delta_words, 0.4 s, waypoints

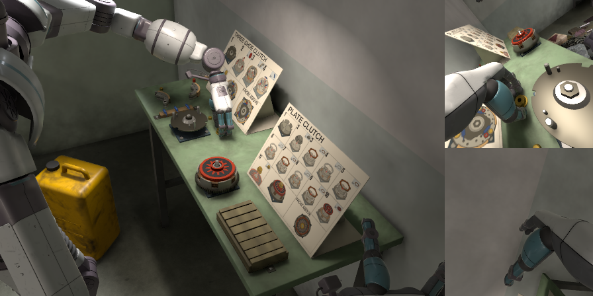R 314 594 505, 44 -11 89, 88 24 -40, 119, tips 21 -14 152, 30 130 154, 6 130 155. L -4 965 1396, 2 100 -4, -38 4 92, 43, tips 21 -26 153, 34 -89 155, 9 -89 154. Camera 1827, 0 61 80, 100 0 0

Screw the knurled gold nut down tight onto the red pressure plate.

R down 1 tipaway 0t500500500 L down 3 tipaway 0 close 7t500496500i500505500m500504500
